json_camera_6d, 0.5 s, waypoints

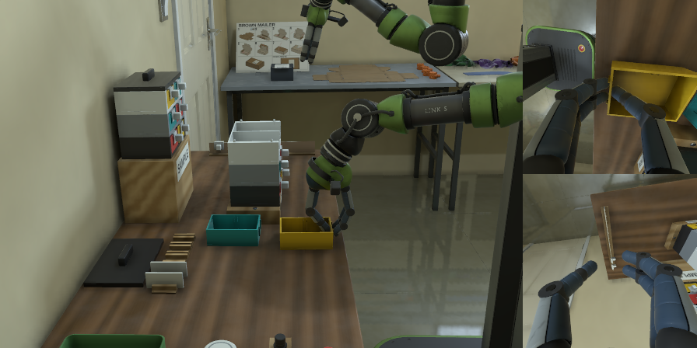R 130 -336 1593, -22 91 35, -8 34 -94, 35, tips 0 -27 146, 12 25 147, -12 25 147. L 143 107 1156, 8 93 35, -100 6 7, 1, tips 0 10 146, 12 -9 147, -12 -9 148. Base. Camera 542, -3 -94 -35
{"right": {"position": [0.130, -0.336, 1.593], "rotation": [0.973, 0.231, 0.000, -0.081, 0.343, -0.936], "gripper": 0.035, "thumb": [0.000, -0.027, 0.146], "index": [0.012, 0.025, 0.147], "middle": [-0.012, 0.025, 0.147]}, "left": {"position": [0.143, 0.107, 1.156], "rotation": [-0.043, 0.354, -0.934, -0.996, 0.056, 0.067], "gripper": 0.001, "thumb": [0.000, 0.010, 0.146], "index": [0.012, -0.009, 0.147], "middle": [-0.012, -0.009, 0.148]}, "base": [0.000, 0.000, 0.000]}

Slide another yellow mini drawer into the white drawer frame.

{"right": {"position": [0.130, -0.336, 1.593], "rotation": [0.973, 0.231, 0.000, -0.081, 0.343, -0.936], "gripper": 0.036, "thumb": [0.000, -0.027, 0.146], "index": [0.012, 0.026, 0.146], "middle": [-0.012, 0.026, 0.147]}, "left": {"position": [0.141, 0.055, 1.137], "rotation": [-0.043, 0.354, -0.934, -0.996, 0.056, 0.067], "gripper": 0.000, "thumb": [0.000, -0.021, 0.125], "index": [0.012, 0.016, 0.133], "middle": [-0.012, 0.017, 0.132]}, "base": [0.000, 0.000, 0.000]}
